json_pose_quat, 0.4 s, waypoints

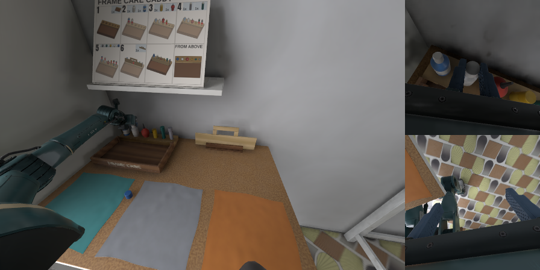R 255 -352 180, 0 1 -100, 0 -100 -1, 110. L 630 607 110, 72 26 -64, 34 -94 0, 23. Base. Head 18 33. Camera 114 27 474, 80 26 -55, 31 -95 0
{"right": {"position": [0.255, -0.352, 0.180], "rotation": [0.004, -1.000, 0.000, 0.001], "gripper": 0.110}, "left": {"position": [0.630, 0.607, 0.110], "rotation": [0.074, -0.893, -0.157, -0.416], "gripper": 0.023}, "base": [0.000, 0.000, 0.000], "head": [0.314, 0.578]}

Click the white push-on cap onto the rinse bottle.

{"left": {"position": [0.630, 0.607, 0.100], "rotation": [0.074, -0.893, -0.157, -0.415], "gripper": 0.000}}
